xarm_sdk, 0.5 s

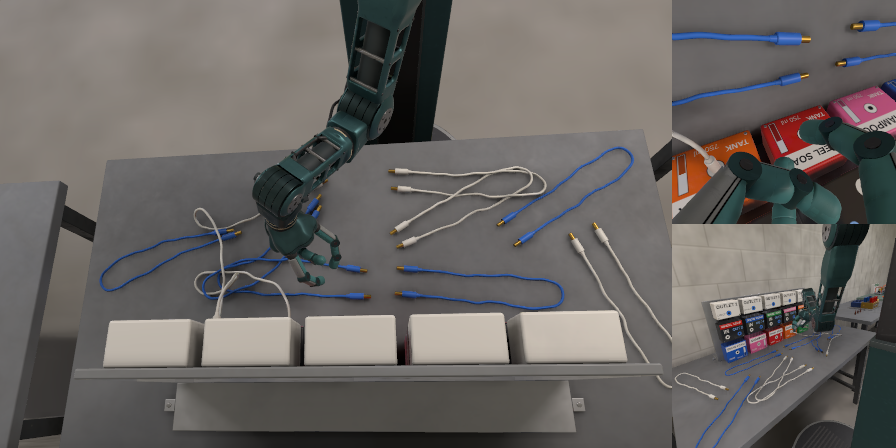R 458 -180 880, 45 37 -81, 44 70 57, 34, tips 0 29 107, 20 12 152, -20 11 153. Base. Camera 685 -52 1799, -33 -10 -94, 2 99 -11
arm.set_servo_cartesian([457.5, -179.8, 880.3, 145.0, 8.8, 141.7])
arm.set_gripper_position(194)
arm.move_thumb(0.0, 29.4, 106.5)
arm.move_index(20.2, 11.7, 152.4)
arm.move_middle(-19.7, 11.4, 152.5)
base.move(0.0, 0.0, 0.0)

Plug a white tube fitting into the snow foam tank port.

arm.set_servo_cartesian([431.6, -144.0, 848.4, 141.4, 0.4, 172.7])
arm.set_gripper_position(195)
arm.move_thumb(0.0, 29.3, 106.4)
arm.move_index(20.5, 11.9, 152.5)
arm.move_middle(-19.9, 11.6, 152.6)
base.move(-0.1, 0.0, 0.0)
